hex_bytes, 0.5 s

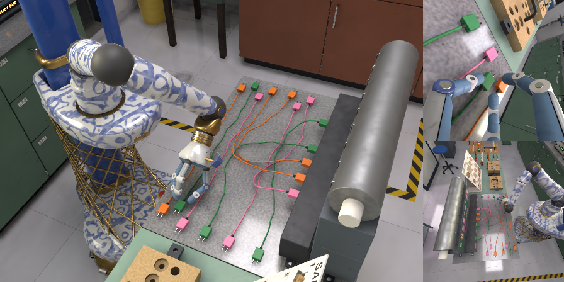R -134 918 664, -37 56 -74, -90 -42 12, 34, tips 0 -25 147, 21 12 146, -22 13 147. Base. Camera 1754, -4 73 68, 100 6 0

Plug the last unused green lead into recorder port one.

7B57DE8BC7F5816809C24800800800800800800800800800800800800
